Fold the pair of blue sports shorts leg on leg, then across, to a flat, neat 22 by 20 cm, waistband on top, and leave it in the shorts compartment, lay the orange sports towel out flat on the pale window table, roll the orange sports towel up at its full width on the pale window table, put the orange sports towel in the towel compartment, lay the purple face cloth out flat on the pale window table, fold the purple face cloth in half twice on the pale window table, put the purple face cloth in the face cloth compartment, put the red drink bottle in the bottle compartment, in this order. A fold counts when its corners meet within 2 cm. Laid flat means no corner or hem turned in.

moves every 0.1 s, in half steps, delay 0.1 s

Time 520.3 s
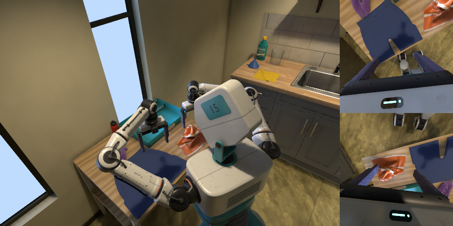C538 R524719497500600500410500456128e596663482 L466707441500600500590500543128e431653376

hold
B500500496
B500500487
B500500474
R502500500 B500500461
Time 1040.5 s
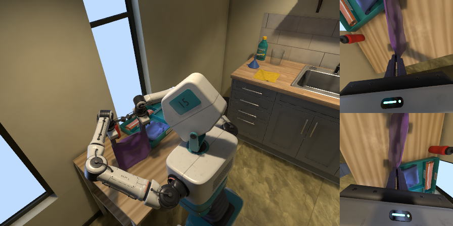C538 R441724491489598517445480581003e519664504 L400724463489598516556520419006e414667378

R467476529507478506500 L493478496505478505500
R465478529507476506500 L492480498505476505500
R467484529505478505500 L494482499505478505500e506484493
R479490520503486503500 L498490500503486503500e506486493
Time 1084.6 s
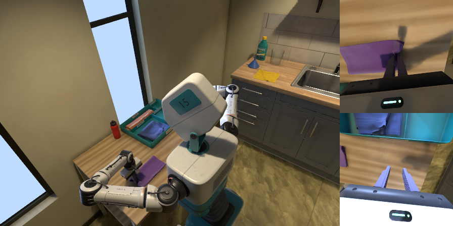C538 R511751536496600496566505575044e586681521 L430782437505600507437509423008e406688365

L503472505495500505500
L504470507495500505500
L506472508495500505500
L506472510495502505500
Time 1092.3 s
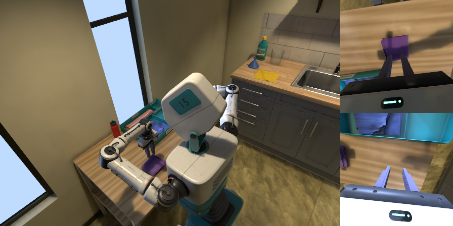C538 R511751536496600496566506575044e586681521 L451756465500600501436501423030e420676399

L444488432
L444488432e472492424
L442488431e477492421
L442490431e480498419
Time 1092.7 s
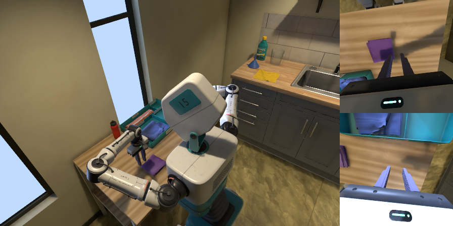C538 R511751536496600496566506575044e586681521 L438753449501600501436501423030e412674382

L444490430
L444490432
L442490431
L442492431e500506422
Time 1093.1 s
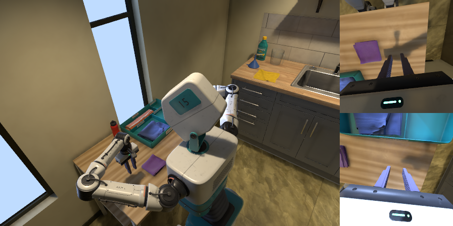C538 R511751536496600496566506575044e586681521 L426751434501600501436501423030e408675363

L445494434e505502427
L450494439e505510433
L456496449e506510448
L476498470e504506472
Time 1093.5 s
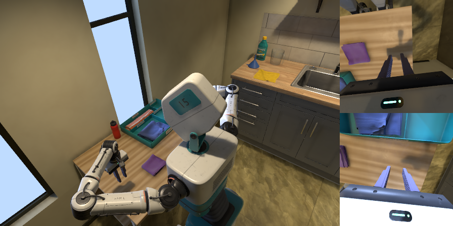C538 R511750536496600496566506575044e586681521 L414749420501600501436501423030e409677346

L492498490
L500500500
hold
L503500503500500502503
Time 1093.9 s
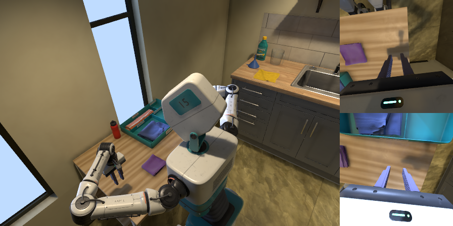C538 R511751536496600496566506575044e586681521 L412749417501600500436501423030e409678342

L516502518
L529504535500500500504
L534506541
L536508541
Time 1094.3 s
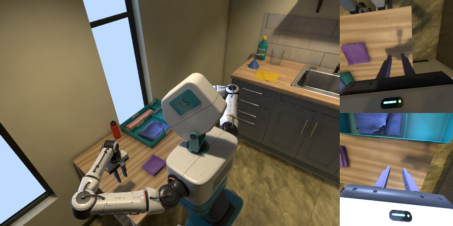C538 R511751536496600496566505575044e586681521 L416749422500600500436500423034e409677346

L536508539
L536508541502498499504e500490543
L536508541
L534508539
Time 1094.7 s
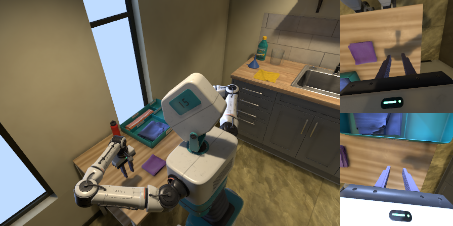C538 R511751536496600496566505575044e586681521 L424751431501600500437501423038e408676357

L534510539
L536512541502500500504
L536510541
L534510539
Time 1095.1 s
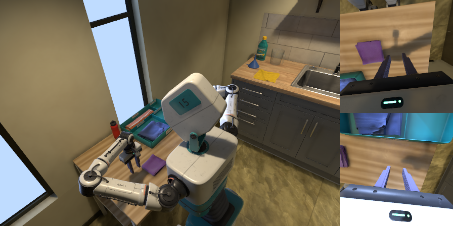C538 R511751536496600496566505575044e586681521 L432754440500600501437501423042e409676368

L534510539e510498547
L534512539500500500503e513496550
L534512541e513500548
L534512541e514504546
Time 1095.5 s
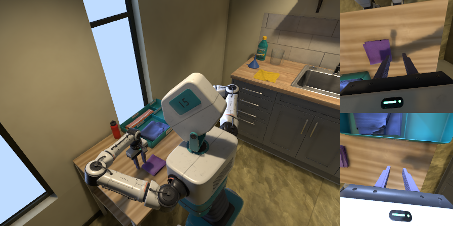C538 R511751536496600496566505575044e586681521 L440756449500600501437500423045e411675379

L536512541502500499500e516506547
L538512542e518506547
L539512544e520506548
L539512546e523510551
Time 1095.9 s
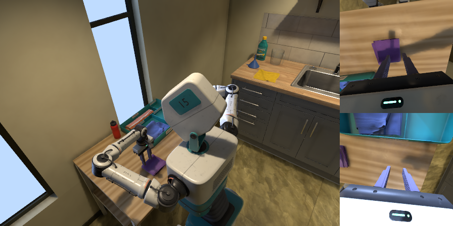C538 R511750536496600496566505575044e586681521 L448759458501600501437501422045e415677390

L539514544e524510547
L537516543502500499500e525508543
L534518539e522514538
L529520533e522514536
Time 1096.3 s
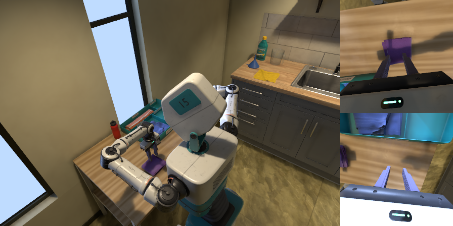C538 R511751536496600496566505575044e586681521 L456762468501600502437502422045e420679401

L524524530
L519528523
L515540516
L510550510
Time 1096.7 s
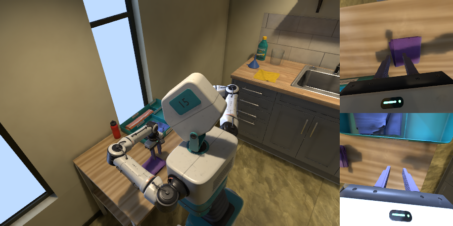C538 R511751536496600496566505575044e586681521 L462768474501600502437502422045e425682408

L504554507
L501550502
L500530500
hold
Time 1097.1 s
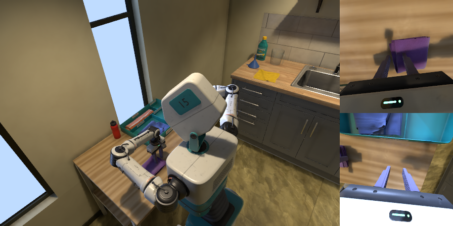C538 R511751536496600496566505575044e586681521 L463778475501600502437502423045e427689411

hold
hold
L499502498500502500495
L497502497500502500490
L495502495
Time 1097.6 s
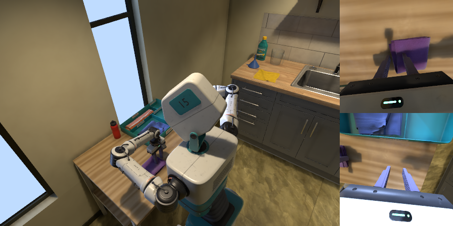C538 R511751536496600496566505575044e586681521 L463779475501600502436503423045e426690411

L495502495500500500485
L497502497
L497502497
hold
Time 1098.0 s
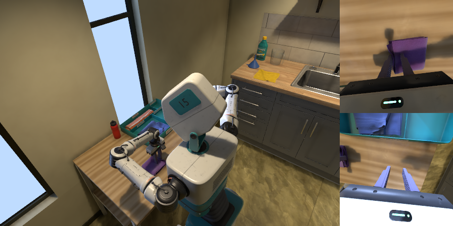C538 R511751536496600496566505575044e586681521 L462779474501600502436502423029e426690410

hold
hold
L497500497498500500496
L495500495498500500490
L496502493
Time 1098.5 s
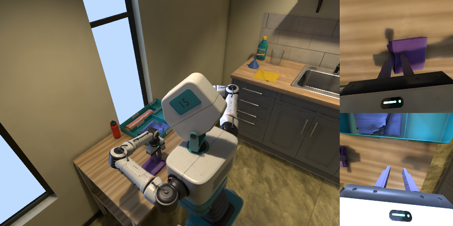C538 R511751536496600496566505575044e586681521 L461779473501600502436502423029e425690410

L496502493500500500490e497492495
L495502495500500498494
L495502497500500498490
L497502495500500500490
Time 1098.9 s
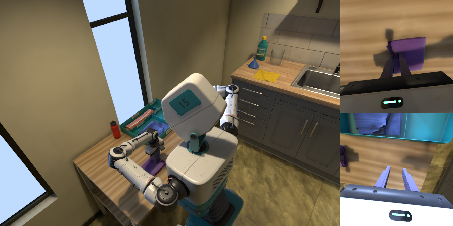C538 R511751536496600496566505575044e586681521 L460779472502600502436502423020e424689408

L497502495500500500494
L499502498500500500495
hold
hold
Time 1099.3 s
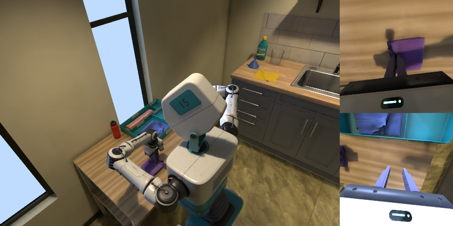C538 R511751536496600496566505575044e586681521 L459779471502600502436503423006e424689408

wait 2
L495486495
L493470488498500501500
L489462487498500501490
L487462487498500501500
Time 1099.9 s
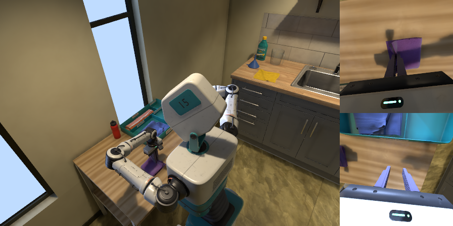C538 R511751536496600496566505575044e586681521 L458775470501600501436502423006e423687406

L487464485498500501500
L486464482
L482466479
L478468479e487476475
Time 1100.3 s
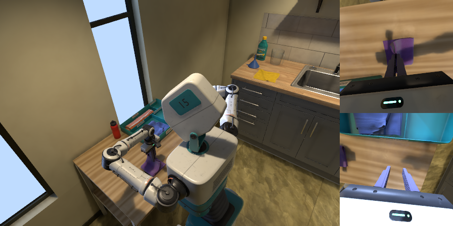C538 R511751536496600496566506575044e586681521 L455767466500600500436500423005e421682402

L481468477e489474475
L484468480
L489468487
L493464494
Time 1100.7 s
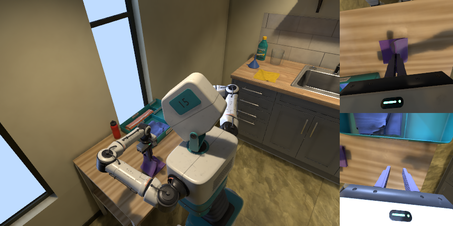C538 R511751536496600496566505575044e586681521 L451760462500600500436501423005e418677396

L497460497
L499458498
L500458500
L502460500
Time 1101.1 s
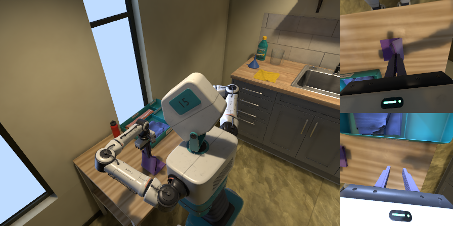C538 R511751536496600496566505575044e586681521 L450751461500600500436500423005e418674394

L505460505e511476505
L506464510
L506478508
hold
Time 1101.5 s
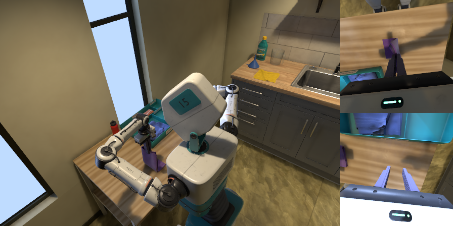C538 R511751536496600496566505575044e586681521 L451742462500600500436500423005e419669394

hold
hold
hold
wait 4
L505490505
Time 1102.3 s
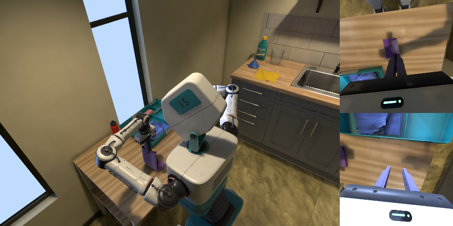C538 R511751536496600496566505575044e586681521 L451742462500600500436500423005e420669394

L508480510
L511478513500500502500
L511478513
L511476513
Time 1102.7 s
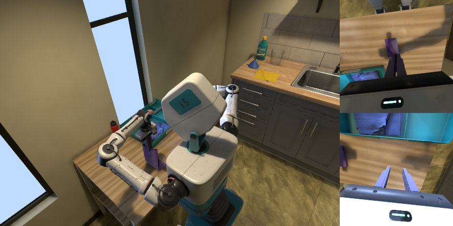C538 R511751536496600496566505575044e586681521 L453738465500600500436500423005e421668396

L511480513
L506488508
hold
hold
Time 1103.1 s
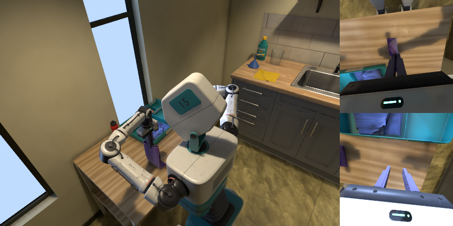C538 R511751536496600496566505575044e586681521 L455735467500600500436500423005e424666399

hold
hold
hold
hold
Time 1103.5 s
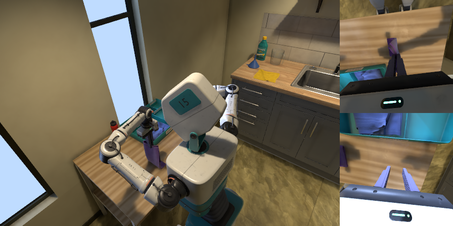C538 R511751536496600496566505575044e586681521 L455735467500600500436500423005e423666399

hold
hold
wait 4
L492500492492500506500
L485502484484500515500
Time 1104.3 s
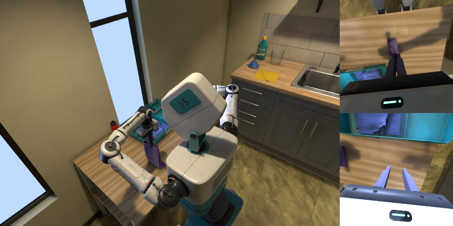C538 R511751536496600496566505575044e586681521 L455735467500600500436500423005e423666399

L484502482479500518500
L484500482479498518500e529486527
L484500482480498516500e529486525
L484502482480500516500
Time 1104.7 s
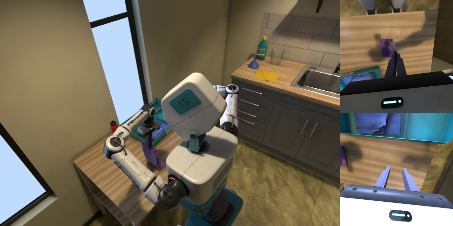C538 R511751537496600496566505575044e586681521 L452735463488598486438482424005e428664404

L484502482480500516500
L484502480481500518500
L484502480481502518500
L482502481480502516500e531492524
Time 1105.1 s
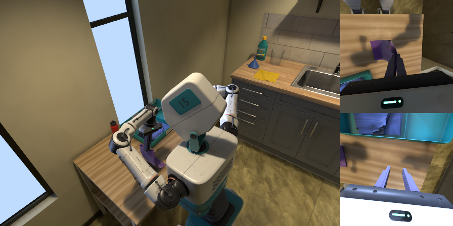C538 R511751536496600496566505575044e586681521 L448736459477593472441464428005e434663409

L484502482480500516500e538484523
L484500482482498516500e534492522
L484500482482500516500
L482502481480500516500
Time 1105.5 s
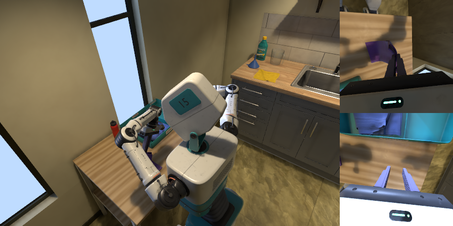C538 R511751536496600496566505575044e586681521 L444736454466584459447447434005e441661414

L484502480479500518500
L484502482479500518500
L484502482480500516500
L486502482482500514500
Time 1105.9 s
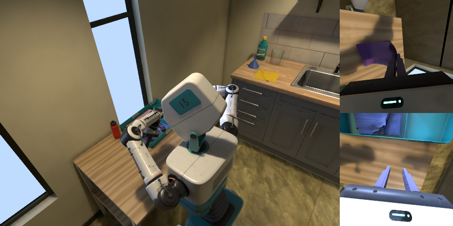C538 R511751536496600496566505575044e586681521 L441736450456572447455431444005e445665419

L490500490490500510500
hold
hold
hold
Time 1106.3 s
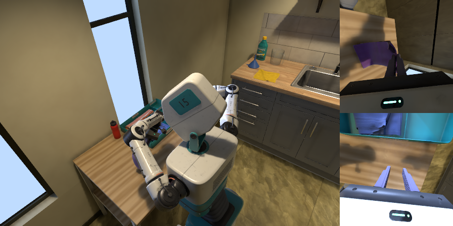C538 R511751536496600496566505575044e586681521 L438736448451564441460423450005e447667421

hold
hold
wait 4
L488502483498502500500e489488487
L475502467e475482476
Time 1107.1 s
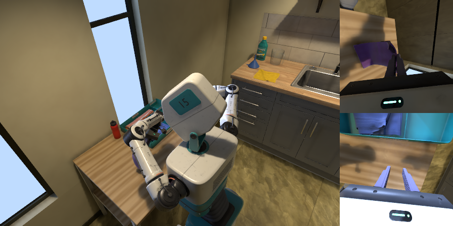C538 R511751536496600496566505575044e586681521 L439736448451565441460424450005e447667421

L471502467e471484473
L472504471e483482478
L475512474498500500500e493480484
L481518477e493488488
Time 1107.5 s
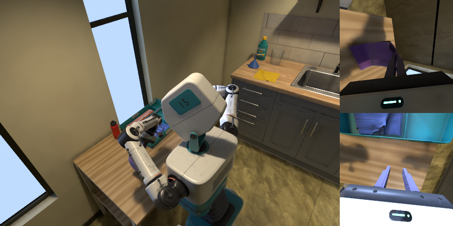C538 R511751536496600496566505575044e586681521 L433737441451564441459424450005e442663416

L483530478e484504490
L482538479e483512494
L484540482
L484536482502500499500
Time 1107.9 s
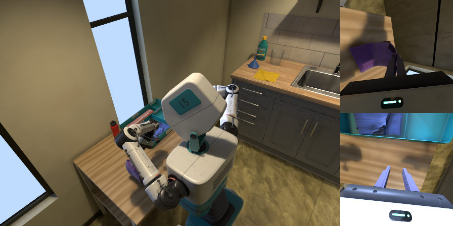C538 R511751536496600496566505575044e586681521 L428744436451564441459423451005e440663414

L482534479
L482534479502500499500
L482534479502500499500
L484532482502500499500
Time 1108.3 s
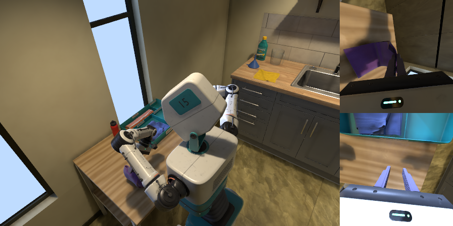C538 R511751536496600496566505575044e586681521 L424751432452566442458425450005e435666412

L490518490
hold
L500500500
hold
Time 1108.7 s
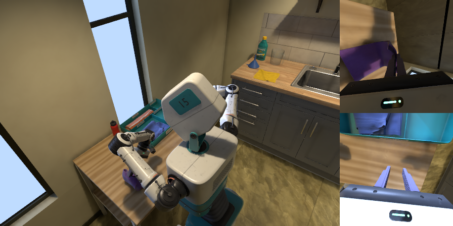C538 R511751536496600496566505575044e586681521 L422756429452567443457426449005e432668410

hold
Le493508496
Le485516492
Le479526491
L501500502e481526492
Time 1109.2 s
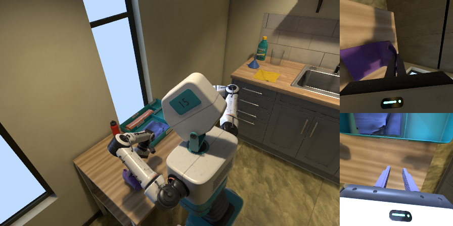C538 R511751536496600496566505575044e586681521 L422756429453567443457426449005e431669409

L510502510e495520503
L517504522
L522508528500500500500
L522510528
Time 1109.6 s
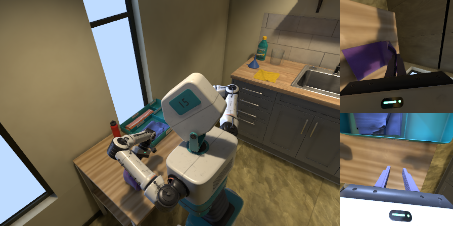C538 R511750536496600496566505575044e586681521 L424756432452567443457425449005e430674411

L522510528
L520510527500500498500
L520514527502498499500
L520516527
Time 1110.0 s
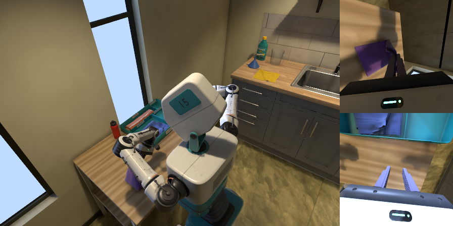C538 R511751536496600496566505575044e586681521 L429758438453567443457426448005e434678416

L519518525
L517520522
L515522522
L515526522e523518518
